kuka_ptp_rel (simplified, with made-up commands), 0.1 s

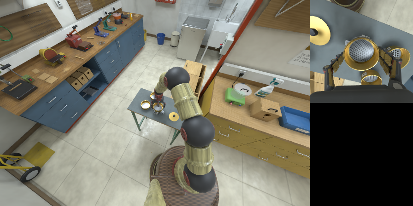R joints -17 39 29 84 0 28 18, 605 180 72, -1 0 -100, 0 100 0, 105. Torso joints 408. Camera 50 197 1025, 54 2 -84, 4 -100 0

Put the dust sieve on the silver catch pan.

PTP_REL {A1 0.01, A2 0.24, A3 0.06, A4 -0.15, A5 0.00, A6 -0.15, A7 0.00}
GRIP(95.9)
